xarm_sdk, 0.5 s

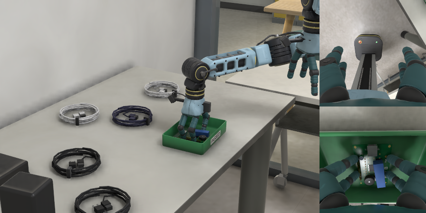R 553 -368 11, 0 0 -100, -66 -75 0, 51, tips 19 -34 122, 19 33 123, -19 34 123, -19 -35 123. L 343 -65 283, 0 0 -100, 0 -100 0, 112, tips 19 66 131, 19 -66 131, -19 -66 131, -19 66 131. Camera 1026 1110 743, -22 -90 -38, -97 23 1
right.set_servo_cartesian([553.3, -368.3, 10.6, 179.9, -0.2, -41.3])
right.set_gripper_position(387)
right.move_thumb(18.6, -33.7, 122.3)
right.move_index(18.6, 33.4, 122.7)
right.move_middle(-18.6, 33.9, 122.6)
right.move_ring(-18.6, -35.3, 122.7)
left.set_servo_cartesian([342.7, -64.8, 283.1, -179.9, 0.1, 0.0])
left.set_gripper_position(850)
left.move_thumb(18.6, 66.1, 131.0)
left.move_index(18.6, -66.1, 131.1)
left.move_middle(-18.6, -66.1, 131.1)
left.move_ring(-18.6, 66.1, 131.0)

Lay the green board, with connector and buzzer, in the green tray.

right.set_servo_cartesian([553.5, -368.3, 15.9, 179.9, -0.1, -41.3])
right.set_gripper_position(412)
right.move_thumb(18.6, -36.0, 126.9)
right.move_index(18.6, 35.4, 127.4)
right.move_middle(-18.6, 36.0, 127.3)
right.move_ring(-18.6, -37.7, 127.3)
left.set_servo_cartesian([342.6, -64.7, 283.2, -179.8, 0.1, 0.0])
